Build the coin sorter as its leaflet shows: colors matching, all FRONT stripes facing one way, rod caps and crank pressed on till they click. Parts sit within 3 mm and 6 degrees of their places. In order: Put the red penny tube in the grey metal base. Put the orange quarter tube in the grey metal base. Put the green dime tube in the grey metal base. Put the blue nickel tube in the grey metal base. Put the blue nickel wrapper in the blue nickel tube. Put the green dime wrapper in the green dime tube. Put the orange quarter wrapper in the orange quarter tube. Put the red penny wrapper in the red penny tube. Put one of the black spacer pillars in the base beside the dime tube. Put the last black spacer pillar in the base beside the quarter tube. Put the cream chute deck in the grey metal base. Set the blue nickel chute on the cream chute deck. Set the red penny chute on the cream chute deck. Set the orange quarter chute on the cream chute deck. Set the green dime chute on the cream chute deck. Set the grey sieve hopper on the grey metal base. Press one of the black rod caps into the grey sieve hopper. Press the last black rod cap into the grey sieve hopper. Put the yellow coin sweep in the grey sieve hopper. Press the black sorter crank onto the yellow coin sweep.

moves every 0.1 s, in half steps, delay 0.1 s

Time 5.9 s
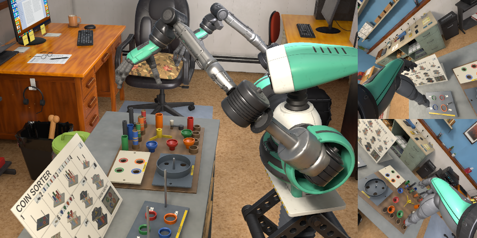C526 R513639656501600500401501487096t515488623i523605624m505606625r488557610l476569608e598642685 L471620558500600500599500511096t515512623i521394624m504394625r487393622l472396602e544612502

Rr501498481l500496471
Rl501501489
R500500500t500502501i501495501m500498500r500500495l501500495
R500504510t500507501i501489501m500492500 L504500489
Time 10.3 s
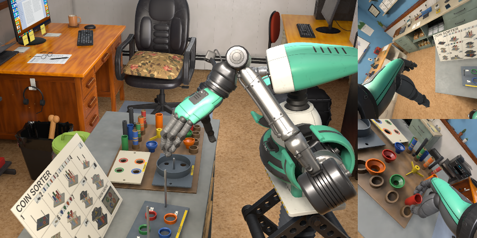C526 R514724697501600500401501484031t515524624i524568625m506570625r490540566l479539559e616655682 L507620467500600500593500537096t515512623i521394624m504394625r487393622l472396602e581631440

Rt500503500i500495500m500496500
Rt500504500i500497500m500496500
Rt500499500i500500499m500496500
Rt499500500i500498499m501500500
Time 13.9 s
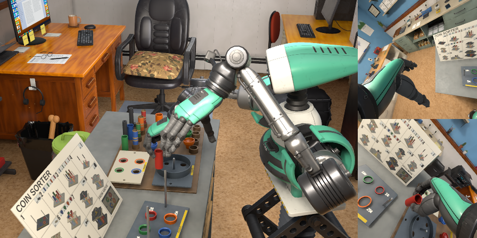C526 R485690564501600500400501501022t516527624i524564626m506565625r490543555l478542551e521666646 L507621467500600500593500537096t515512623i521394624m504394625r487393622l472396602e581631440

R477522393498502501500e472500399
R482548412498504501500
R486572436
R492588468498502501500
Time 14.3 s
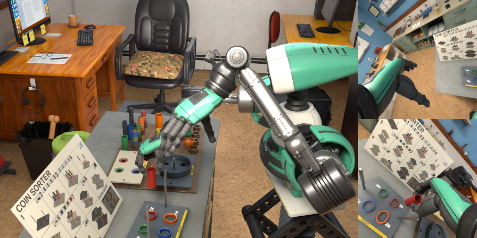C526 R480695543501600500400501504022t516527624i524564626m506565625r490543555l478542551e515666625 L507620467500600500593500537096t515512623i521394624m504394625r487393622l472396602e581631440

R497588490498502501500
R500566503498502501500
R500540503
R501518502
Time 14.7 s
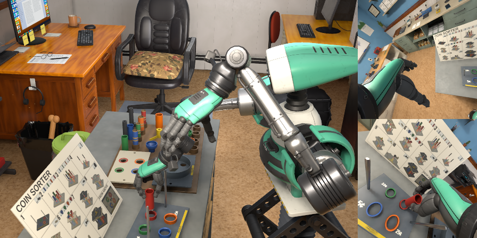C526 R479713538500600500400500506022t516527624i524564626m506565625r490543555l478542551e516675622 L507620467500600500593500537096t515512623i521394624m504394625r487393622l472396602e581631440

R500508500
Re498494501
hold
hold
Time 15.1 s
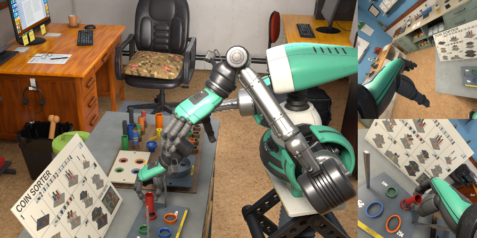C526 R479715538500600500400500505022t516527624i524564626m506565625r490543555l478542551e516675622 L507620467500600500593500537096t515512623i521394624m504394625r487393622l472396602e581631440

R501500502
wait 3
R503500500
R504504499
R506508498497500500500
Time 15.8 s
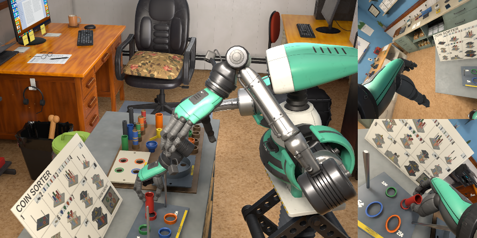C526 R479715538500600500400500505022t516527624i524564626m506565625r490543555l478542551e516674623 L507620467500600500593500537096t515512623i521394624m504394625r487393622l472396602e581631440

R504508499
R503508500t500513496i499493498m499493497
R501510502
R501512502
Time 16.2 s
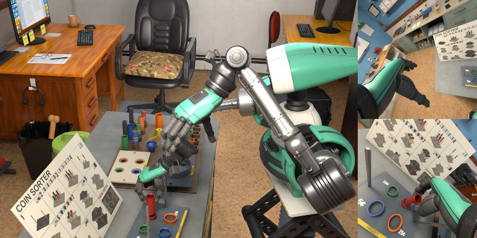C526 R480717538500600498400500505022t515527624i524564626m506565625r490543555l478542551e516676623 L507620467500600500593500537096t515512623i521394624m504394625r487393622l472396602e581631440

R500512500
R500512500
R500510500
R501510502
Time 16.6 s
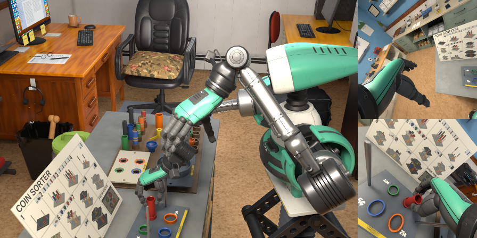C526 R480719538500600498400500505022t515527624i524564626m505565625r490543555l478542551e517677623 L507620467500600500593500537096t515512623i521394624m504394625r487393622l472396602e581631440

R501508502
R500506500
hold
hold
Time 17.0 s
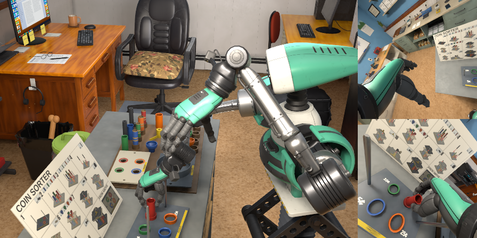C526 R480721538500600498400500505022t515527624i524564626m505565625r490543555l478542551e517678623 L507620467500600500593500537096t515512623i521394624m504394625r487393622l472396602e581631440

hold
Rt500507499i500496499m500497499
Rt500499500i500499500m500499500
Ri500501500m500501500
Rt500499500i500502500m500502500
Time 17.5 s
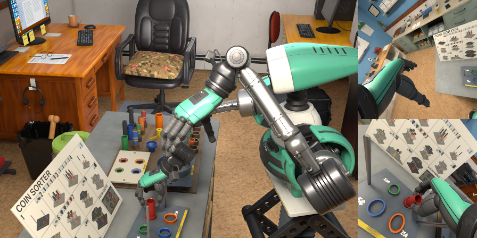C526 R480721538500600498400500505025t515525624i524564626m505565625r490543555l478542551e517678623 L507620467500600500593500537096t515512623i521394624m504394625r487393622l472396602e581631440

Rt500499500i500503500m500503500
Rt500498500i500503500m500503500
Rt500492500i499511500m500508500r500498504l500499503
Rt500491500i499511500m500509500
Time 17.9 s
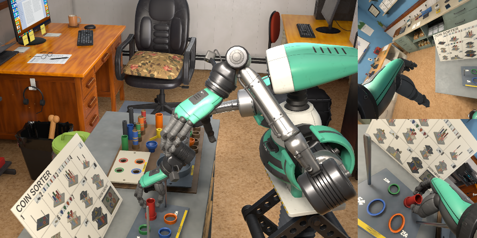C526 R480721538500600498400500505032t515523624i524570626m505570625r490543556l478542551e517678623 L507620467500600500593500537096t515512623i521394624m504394625r487393622l472396602e581631440

Rt500493500m501507500r500498507l501498506
Rr500500504l501499503
Rr500500504
Rm500501500l500500502
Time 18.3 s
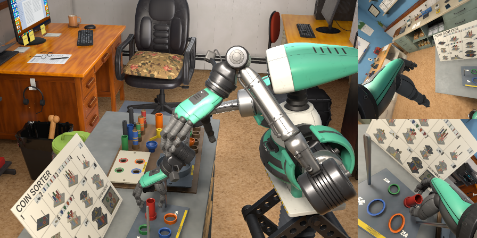C526 R480721538500600498400500505047t515516624i523578626m506577625r490541563l478540556e517678623 L507620467500600500593500537096t515512623i521394624m504394625r487393622l472396602e581631440

Rr500500502
Rr500500502
Rl501500502
Rr500499501
R500492500r500499501
R500480500
R501460502
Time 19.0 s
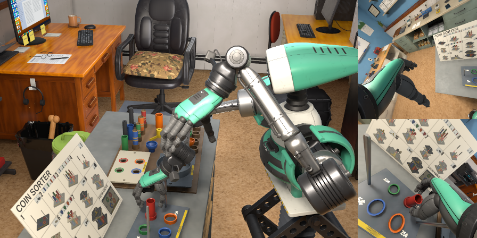C526 R480720538500600498400500505047t515516624i523578626m506578625r490540566l479540559e517677623 L507620467500600500593500537096t515512623i521394624m504394625r487393622l472396602e581631440

R501436502500498500500l500499500
R502414512500494500500e493458511
R500400528500492500500e496450527
R499400550500490500500
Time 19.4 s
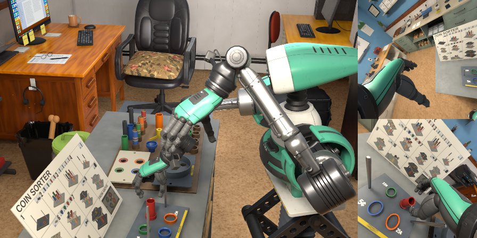C526 R480706540500600498400500503047t515516624i523578626m506578625r490540566l479539559e516670626 L507620467500600500593500537096t515512623i521394624m504394625r487393622l472396602e581631440

R498414574502490499500
R499436594500490497500
R499454607499490498500
R500472614500490500500
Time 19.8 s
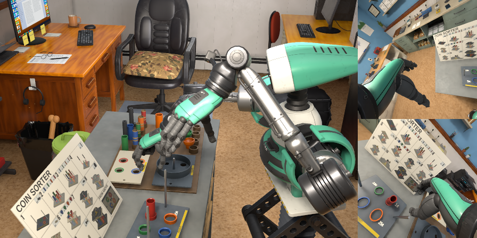C526 R480689556500600498400500496047t515516624i523578626m506578625r490540566l479539559e520665643 L507621467500600500593500537096t515512623i521394624m504394625r487393622l472396602e581631440

R500486617500490500500e555494602
R498496618502490499500e567494603
R498502618502490499500e577496597
R498508618500490500500
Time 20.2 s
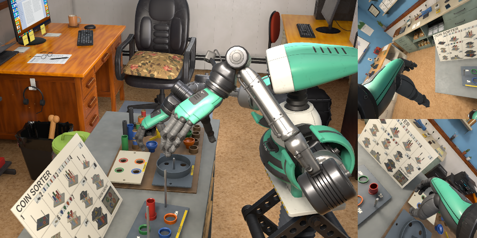C526 R479687577500600498401500489047t515516624i523578626m506578625r490540566l479539559e529665659 L507621467500600500593500537096t515512623i521394624m504394625r487393622l472396602e581631440

R500510619500492500500
R501512618500492500500
R500510617500490500500
R500512617500490500500
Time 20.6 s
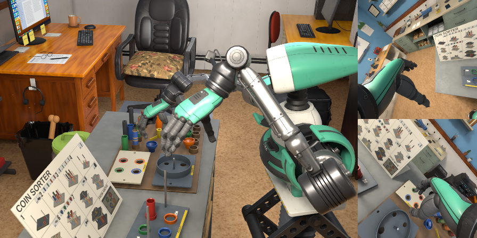C526 R479689602500600499402500483047t515516624i523578626m506578625r490540566l479539559e549664677 L507620467500600500593500537096t515512623i521394624m504394625r487393622l472396602e581631440

R498514618500490500500
R498516618502492499500
R500516617502492499500
R500516617500492500500
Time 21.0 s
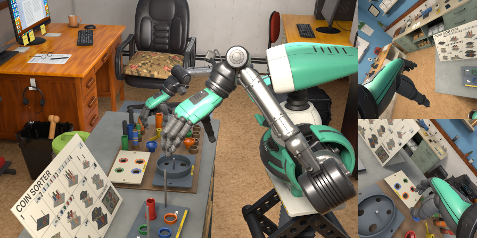C526 R479692626500600499403500475047t515516624i523578626m506578625r490540566l479539559e568659685 L507620467500600500593500537096t515512623i521394624m504394625r487393622l472396602e581631440

R500518617500492500500
R500520617500492500500e543490506
R500522617501490502500
R500522617501490502500
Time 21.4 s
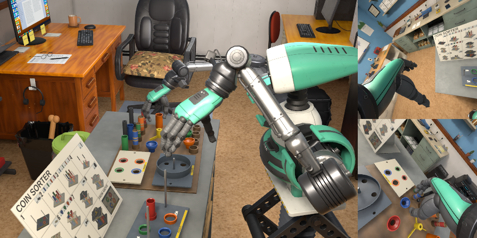C526 R478696650501600499405500470047t515516624i523578626m506578625r490540566l479539559e580654687 L507620467500600500593500537096t515512623i521394624m504394625r487393622l472396602e581631440

R501524615500492500500
R500522614500492500500
R500524614502492499500
R500524614503490500500
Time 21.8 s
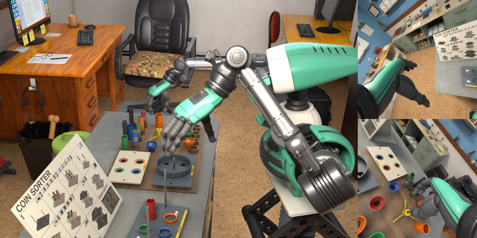C526 R478701678500600499407500463047t515516624i523578626m506578625r490540566l479539559e583654688 L507620467500600500593500537096t515512623i521394624m504394625r487393622l472396602e581631440

R499524615501490502500
R500532604501492502500
R500544582502492499500
R502546553
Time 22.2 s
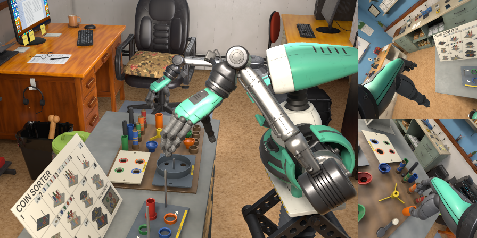C526 R477707698500600499409499458047t515516624i523578626m506578625r490540566l479539559e578656687 L507620467500600500593500537096t515512623i521394624m504394625r487393622l472396602e581631440

R501538523503498500500
R501524504
R500510500
R500504500500500500500
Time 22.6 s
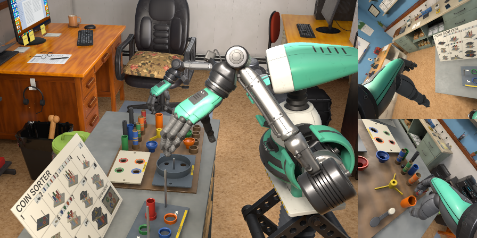C526 R477715705500600500411500455047t515516624i523578626m506578625r490540566l479539559e574658687 L507620467500600500593500537096t515512623i521394624m504394625r487393622l472396602e581631440

hold
hold
hold
hold
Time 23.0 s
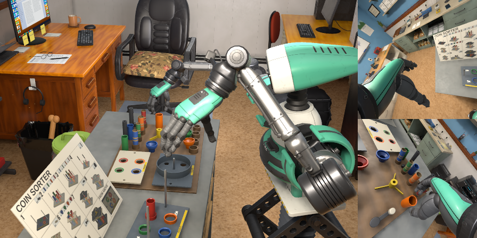C526 R477715705500600499411500455047t515516624i523578626m506578625r490540566l479539559e574658687 L507620467500600500593500537096t515512623i521394624m504394625r487393622l472396602e581631440

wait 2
R500516500
R498532501500498500500
R498540501
R497536500
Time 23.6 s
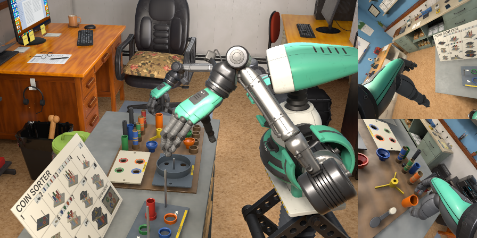C526 R477719705500600499411500455047t515516624i523578626m506578625r490540566l479539559e573659687 L507620467500600500593500537096t515512623i521394624m504394625r487393622l472396602e581631440

R500522500
R500508500
hold
hold
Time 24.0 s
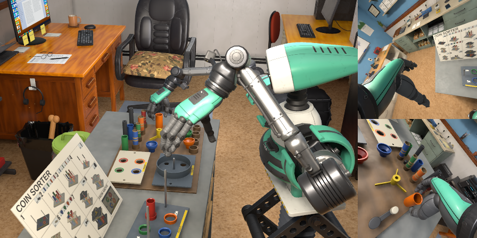C526 R477724705500600499411500454047t515516624i523578626m506578625r490540566l479539559e572660686 L507620467500600500593500537096t515512623i521394624m504394625r487393622l472396602e581631440

hold
hold
Rt500505500i500494499m500495500
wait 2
Rt500504500i500496500m500495500
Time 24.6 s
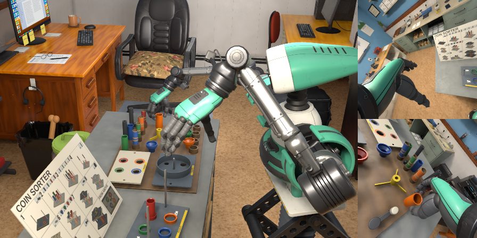C526 R477724705500600499411500454038t515520624i523572625m506573625r490540566l479539559e572660686 L507620467500600500593500537096t515512623i521394624m504394625r487393622l472396602e581631440

hold
Rt500504500i500497500m500495500
Rt500504500i500496500m500495500
Rt500504500
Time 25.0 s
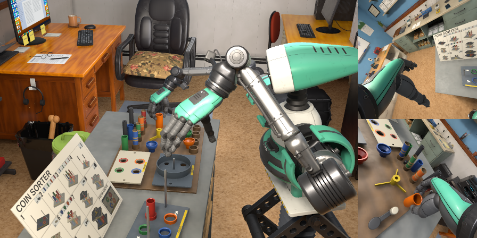C526 R477724705500600499411500454030t515523624i523569625m506567625r490540566l479539559e572660686 L507620467500600500593500537096t515512623i521394624m504394625r487393622l472396602e581631440

Rt500501500i500501500m500499500
Rt500506499i500499500m500498499r500500499
Rt501512497i500496499m500496498r500500497l501500498
Rt501515497i500494499m500494498
R500494500t501513497m500494498r500500497l501501497
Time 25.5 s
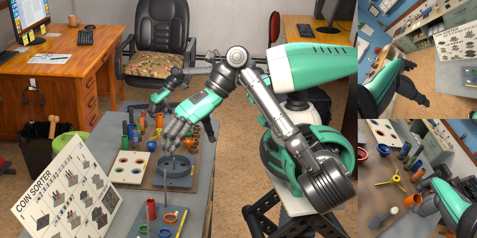C526 R477724705500600499411500454028t515525624i524569625m506567625r490540564l479539558e572660686 L507620467500600500593500537096t515512623i521394624m504394625r487393622l472396602e581631440

R500482500t501514497i499493499m500492498r500500497
R502464490i499492498l501500497
R504446471500498500500m500492497r500500497l500500498
R506442444500496500500
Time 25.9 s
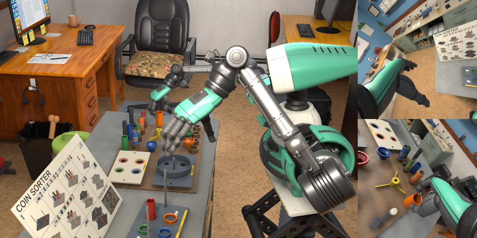C526 R477719704500600499411500454027t516525624i524568625m506567626r490540561l479539555e573659687 L507620467500600500593500537096t515512623i521394624m504394625r487393622l472396602e581631440

R510450417500494500500i499494498r500501497l500500498
R510458399500494500500
R511462393499494498500r500501498l500501498
R509464391497492500500e520496502
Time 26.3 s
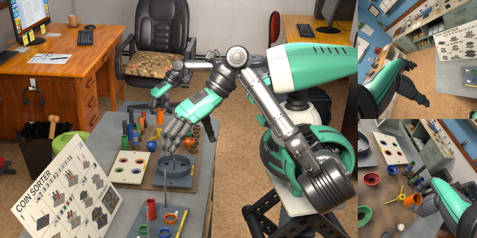C526 R479708686500600500413500451027t516525624i524568625m506567625r490541558l479539553e581655687 L507620467500600500593500537096t515512623i521394624m504394625r487393622l472396602e581631440

R511466393497492500500
R511466393498494501500r500501499l500501499
R512466392499494498500
R511464390499494498500
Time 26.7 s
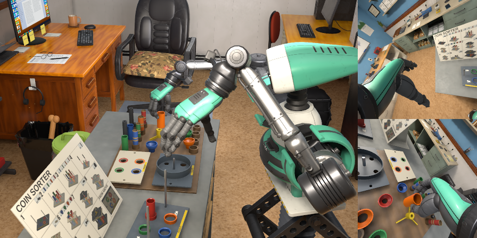C526 R482701664500600500415500447027t516525624i524568625m506567625r490541557l478541552e584654688 L507620467500600500593500537096t515512623i521394624m504394625r487393622l472396602e581631440

R509466391500494500500r500501499l500501499
R509468391498494501500
R509468391497492500500
R511468390499492498500
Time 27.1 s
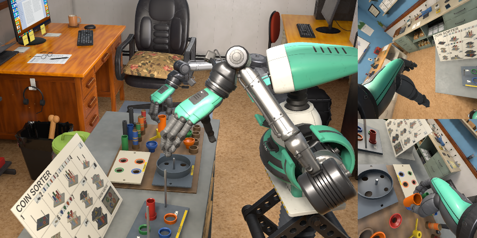C526 R484693638500600499418500442027t516525624i524568625m506567625r490542556l478542551e580654687 L507620467500600500593500537096t515512623i521394624m504394625r487393622l472396602e581631440

R512470392500494500500
R511472390500494500500
R511472390497492500500
R511472390497492500500
